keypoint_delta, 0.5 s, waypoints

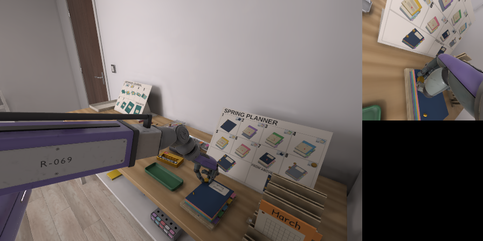R 101 463 515, 3 100 -9, 98 -2 18, 12, tips 15 34 121, 23 60 122, 5 61 122, -8 29 64, -17 31 56. Base. Camera 517, 0 38 92, 100 -1 0

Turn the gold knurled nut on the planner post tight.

R516499498495500524455500479t501514495i499494498m500490496r500500499l500500501
